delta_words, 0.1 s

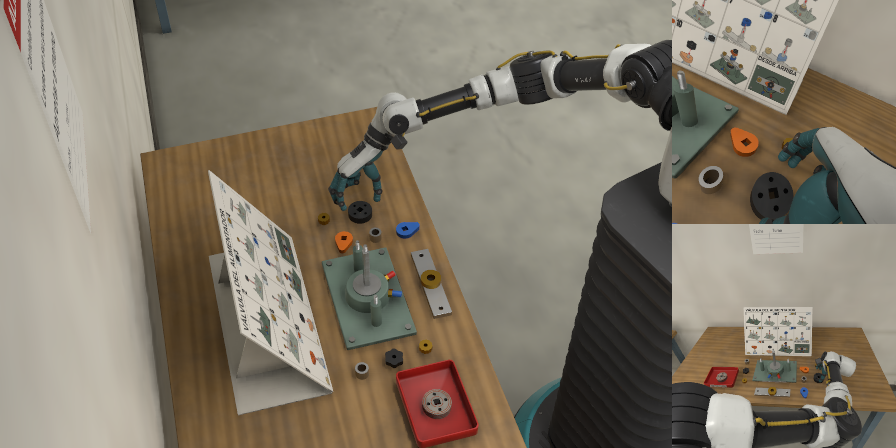R -27 1515 1428, 6 95 -30, -97 -1 -23, 66, tips 15 6 125, 24 87 126, 6 87 125, -10 40 66, -21 39 60. Base. Camera 1562, -4 74 67, 100 5 0

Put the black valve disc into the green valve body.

R down 4t500499500i500500500m500501500r500500500l499500499 B500500500
